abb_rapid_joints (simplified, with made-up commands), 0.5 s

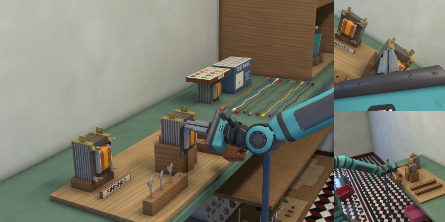R joints -19 -7 129 19 -34 117, 718 182 182, 99 15 1, 10 -68 73, 2. Base. Camera -61 1214 653, 61 -73 -31, -77 -64 -3
MoveAbsJ [-18.9,-7.1,129.2,19.0,-34.0,117.4], v10, fine, tool0;
g_MoveTo 2.3;
Set_base [0.0,0.0,0.0];

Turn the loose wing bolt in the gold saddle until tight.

MoveAbsJ [-19.0,-7.2,129.1,19.2,-33.8,167.7], v10, fine, tool0;
g_MoveTo 34.3;
Set_base [0.1,-0.1,0.0];
